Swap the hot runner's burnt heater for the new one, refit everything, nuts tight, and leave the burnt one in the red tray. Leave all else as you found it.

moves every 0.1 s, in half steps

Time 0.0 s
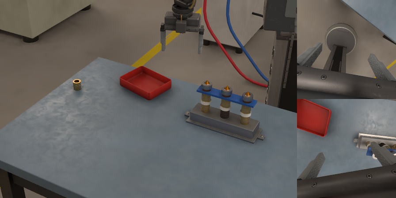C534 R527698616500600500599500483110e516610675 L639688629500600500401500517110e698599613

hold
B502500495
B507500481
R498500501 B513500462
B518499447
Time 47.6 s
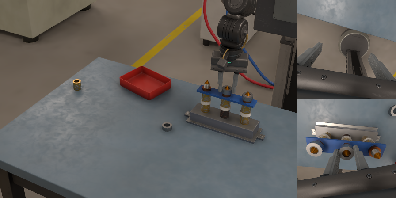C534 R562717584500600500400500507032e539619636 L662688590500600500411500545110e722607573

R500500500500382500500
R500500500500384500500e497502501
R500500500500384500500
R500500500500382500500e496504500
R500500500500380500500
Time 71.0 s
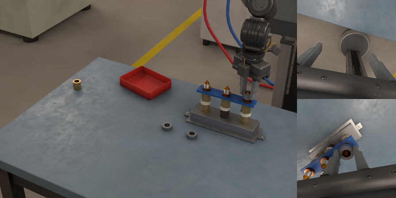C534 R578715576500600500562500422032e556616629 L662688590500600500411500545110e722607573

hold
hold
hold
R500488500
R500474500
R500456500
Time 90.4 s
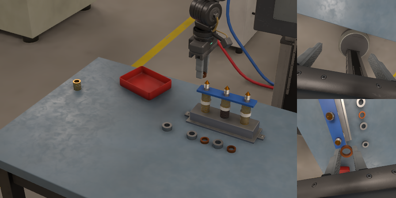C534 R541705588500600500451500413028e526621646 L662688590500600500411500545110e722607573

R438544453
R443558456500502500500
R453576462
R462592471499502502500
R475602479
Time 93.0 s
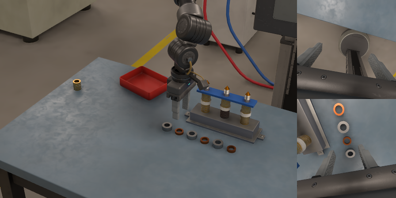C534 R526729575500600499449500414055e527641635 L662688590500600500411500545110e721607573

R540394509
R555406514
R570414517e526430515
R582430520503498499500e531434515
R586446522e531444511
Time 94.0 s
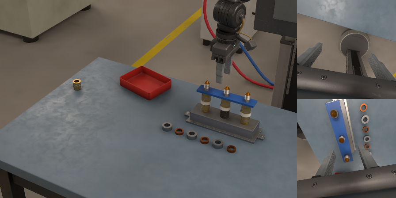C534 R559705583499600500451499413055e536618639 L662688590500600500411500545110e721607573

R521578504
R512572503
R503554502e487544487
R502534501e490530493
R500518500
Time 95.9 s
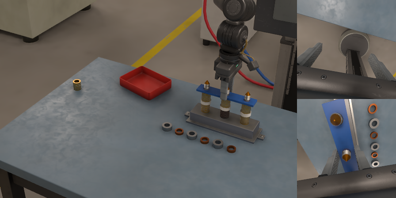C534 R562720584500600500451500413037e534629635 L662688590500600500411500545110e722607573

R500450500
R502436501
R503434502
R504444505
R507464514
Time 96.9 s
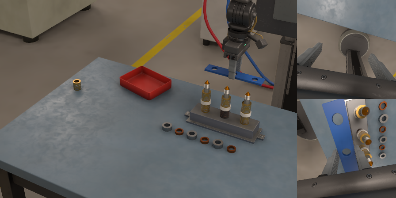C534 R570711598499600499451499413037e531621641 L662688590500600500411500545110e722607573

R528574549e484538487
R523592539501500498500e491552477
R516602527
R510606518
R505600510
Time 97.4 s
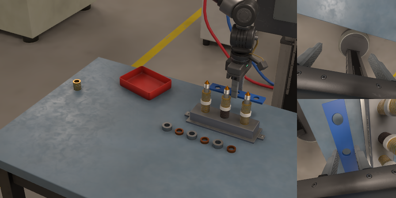C534 R575736606500600500451500413037e529636635 L662688590500600500411500545110e722607573

R502590504
R500570500
R500552500
R500530500
R499514502
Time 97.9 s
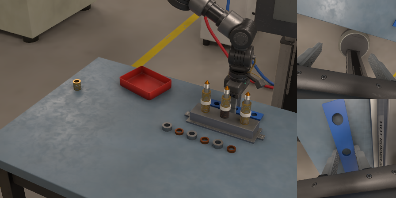C534 R575751606500600500451500413037e529650631 L662688590500600500411500545110e722607573

R499504502
R500502500500500500516
hold
hold
hold
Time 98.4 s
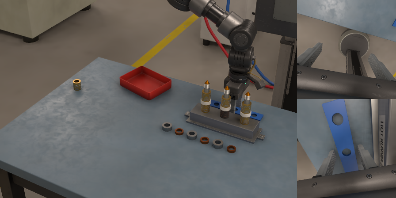C534 R575751606500600500451500413053e529651631 L662688590500600500411500545110e722607573

hold
hold
R500486500498502499500
R498472496496510502500e502470504
R492460487484536506500
R488452478473564509494
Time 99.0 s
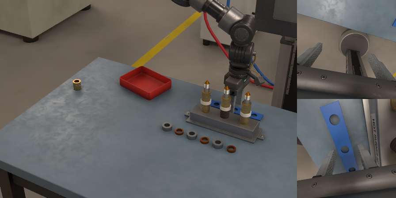C534 R574748605499600497446497416053e529646632 L662688590500600500411500545110e722607573

R485450471465578506500
R483450470462580504500
R483452470460578500500
R483450468456578495500e527454496
R482452465453578491500e541444491
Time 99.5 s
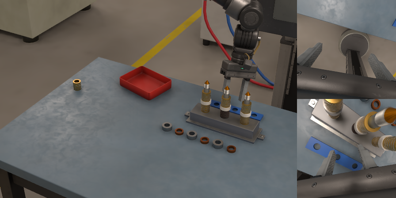C534 R570733597483593467404476483047e532637632 L662688590500600500411500545110e722607573

R479456463452574486500e544454490
R475464458448572481500e533472490
R473476454449566479500e534488484
R474492455465544484500e520500487
R477504459481524493500e502510494
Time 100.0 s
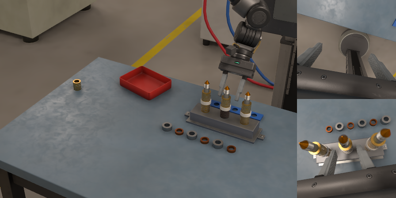C534 R564725586470578445411497545047e541630630 L662688590500600500411500545110e721607573

R483508475492510497500e491514499
R491506487497502498475e492510502
hold
hold
R500500500
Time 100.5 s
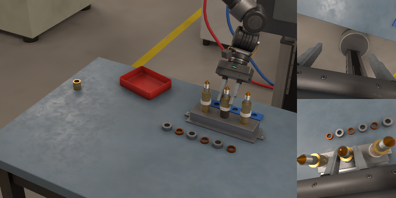C534 R561727582469576444413500549029e539632630 L662688590500600500411500545110e722607573

hold
hold
R500500500500500500492
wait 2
R500488500
R500474500
R500452500
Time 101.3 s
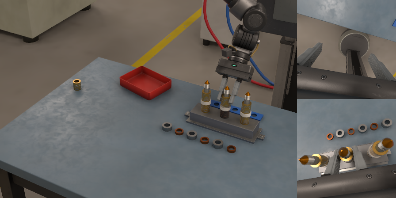C534 R561725582469577444413500549029e539630631 L662688590500600500411500545110e722607573

R502434501
R502424501
R502422501
R502420501
R503418499e507442538
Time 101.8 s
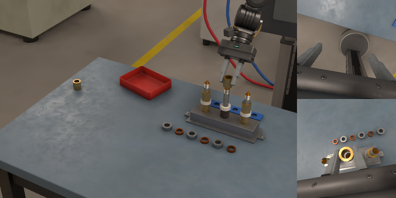C534 R562706582469576444413501549029e538617639 L662688590500600500411500545110e722607573

R510428495e515448529
R522440488e527456517
R537454479e551456506
R548464474e564460496
R548484474e556480484
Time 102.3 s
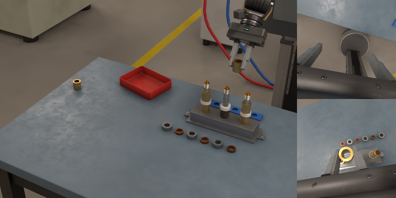C534 R569691578469576444413500549029e548604643 L662688590500600500411500545110e721607573

R540506478
R531534482
R520556487
R513570492
R509578497
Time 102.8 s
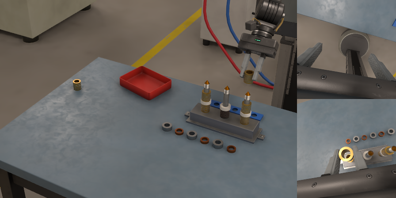C534 R576699574469577444413500549029e555610634 L662688590500600500411500545110e721607573

R504572500
R502560501e510538473
R499550502
R499542502
R500528500
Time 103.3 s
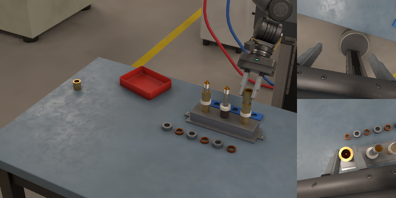C534 R577716574469576443413500549029e557621626 L662688590500600500411500545110e722607573

R500518500
hold
R500502500500500500516
hold
hold
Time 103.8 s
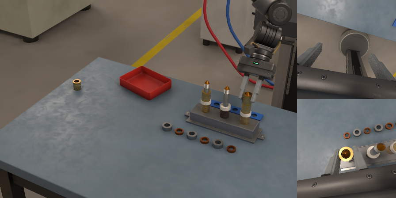C534 R577719574469576444413500549029e557622625 L662688590500600500411500545110e722607573

hold
hold
hold
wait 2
R505496510500500500508
R509490523
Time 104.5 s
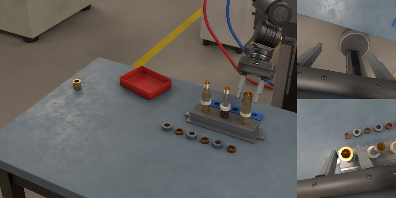C534 R577719574469576444413500549045e558622625 L662688590500600500411500545110e722607573

R516484539
R518484550
R509492553
R492502549
R473518542502500501500
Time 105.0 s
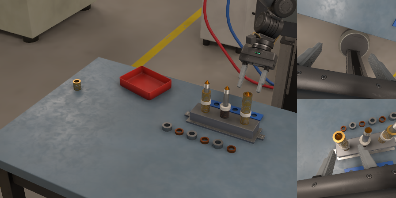C534 R579716586469576443413501549053e561617627 L662688590500600500411500545110e722607573

R459532533
R451540521e466528497
R450542503
R451542483
R454540468
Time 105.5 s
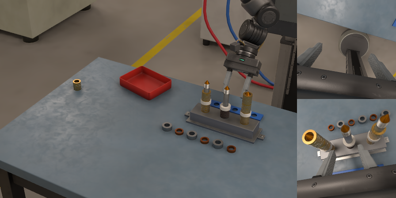C534 R567726589469577444413500549053e550626627 L662688590500600500411500545110e722607573

R465530463
R476520468
R488510478
R495504490
R498500496
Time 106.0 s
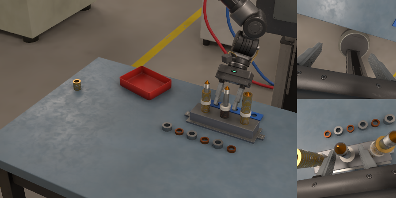C534 R561731582469577444413500549053e542632628 L662688590500600500411500545110e722607573

hold
R500500500
R500500500500500500475
hold
hold
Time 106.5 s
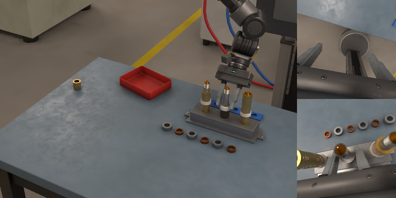C534 R561731582469577444413500549035e542633628 L662688590500600500411500545110e722607573

hold
hold
hold
R502486501500500500493
R502472501500500500504
R500452500
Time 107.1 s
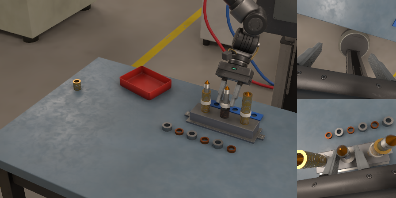C534 R561727582469577444413500549034e542630629 L662688590500600500411500545110e722607573

R500438500
R500426500e503438533
R502426501
R500424500
R496422502
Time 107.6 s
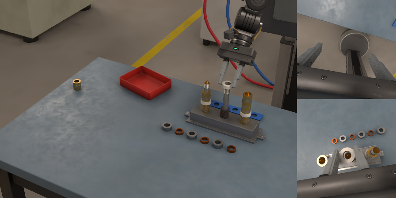C534 R561710582469577444413500549034e541616637 L662688590500600500411500545110e722607573

R488420507
R480424513
R465440520e470462561
R453456525
R453480525
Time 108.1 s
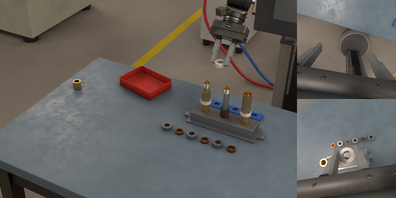C534 R553692587469577444413500549034e535605652 L662688590500600500411500545110e722607573

R460502522
R468530517
R474552514
R483570508
R491578503e491548463
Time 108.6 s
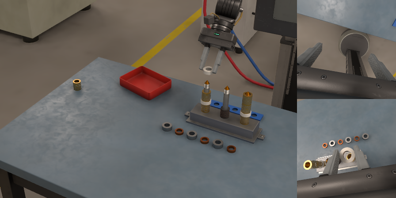C534 R546704590469577444413500549034e526612654 L662688590500600500411500545110e722607573

R496574502
R499562502
R502554501
R502544501
R502528501
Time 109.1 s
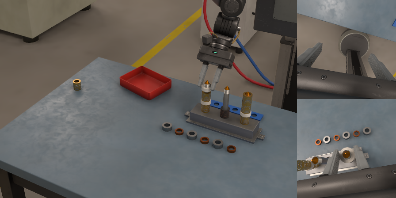C534 R546719590469577444413500549034e525624645 L662688590500600500411500545110e722607573

R500514500
R500506500
R500502500500500500517
hold
R500500500
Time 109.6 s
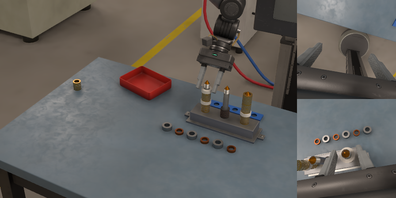C534 R546720590469577444413500549051e525626644 L662688590500600500411500545110e722607573

hold
hold
hold
R499486502
R502472501
R503454502
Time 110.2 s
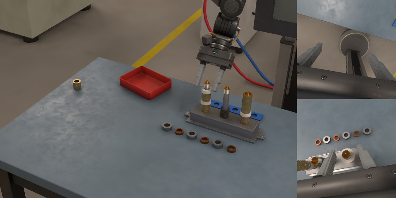C534 R546717590469577444413500549051e525623646 L662688590500600500411500545110e722607573

R509442504500500500495e514450523
R517444506e523448520
R528454508e531454508
R537478512500500500500
R546498513
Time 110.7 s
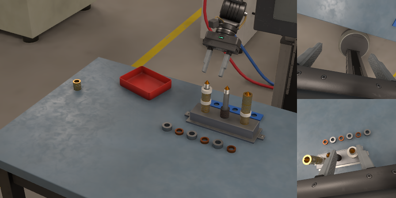C534 R552705593469577444413500549046e531612649 L662688590500600500411500545110e722607573

R552520515
R556536513
R549552505
R535560494
R519572479
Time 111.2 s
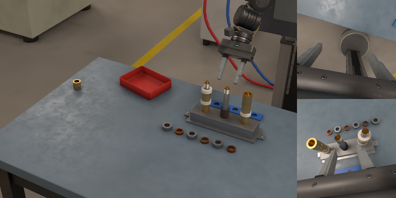C534 R564716594469576444413500549046e546617634 L662688590500600500411500545110e721607573

R503580466e509572453
R491578459
R484570459
R482554465
R486538474
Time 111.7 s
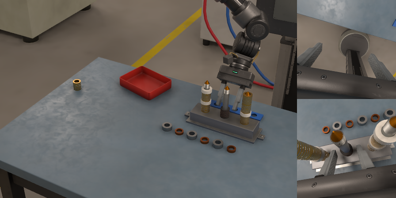C534 R563735584468577444413500549046e544635626 L662688590500600500411500545110e721607573

R491522485
R495510492
R498502496
hold
hold
R499500502500500500476
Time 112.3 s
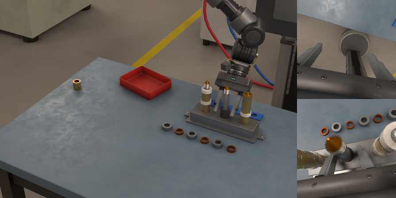C534 R561738582469577444413500549046e542639626 L662688590500600500411500545110e721607573

hold
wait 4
R500500500500500500492
hold
hold
R500486500
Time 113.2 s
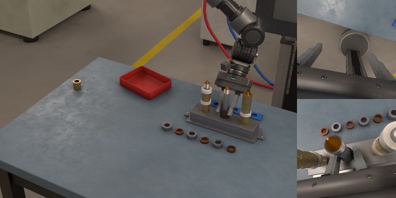C534 R561738582469577444413500549029e542639626 L662688590500600500411500545110e721607573

R500470500
R500444500
R502426501e504436524
R502416501e505428529
R502406504e503428535
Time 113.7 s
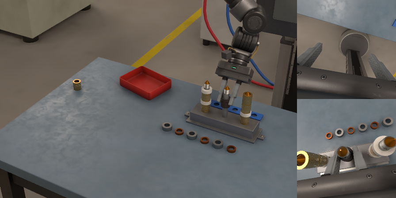C534 R561725582469577444413500549029e542627630 L662688590500600500411500545110e722607573

R502410504e498434539
R502420501e501440539
R501420503e503442540
R499414502e502442544
R494428506500504500500e500454540
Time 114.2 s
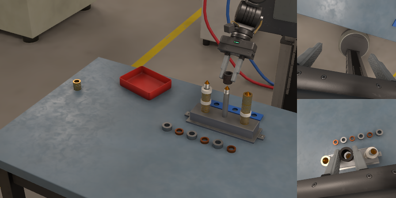C534 R561703582469576444413500549029e541611641 L662688590500600500411500545110e721607573

R486446507500506500500e495464537
R470466514500508500500e484478535
R454484523500508500500e473488535
R436504537500510500500
R423522545500514500500
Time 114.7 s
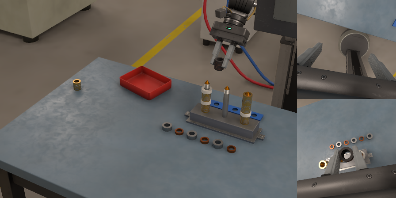C534 R552695587465576446416500555029e535606651 L662688590500600500411500545110e722607573

R415540550500516500500
R411550552500516500500
R414552556500516500500e442538531
R418552561500516500500e447538535
R422552566500516500500e446540539
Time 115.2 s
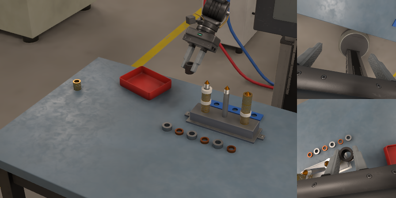C534 R530707601458576451425501566029e519615660 L662688590500600500411500545110e722607573

R424554570502516501500
R427552572502518501500
R432552575500518500500
R437550579500516500500
R439550584500516500500
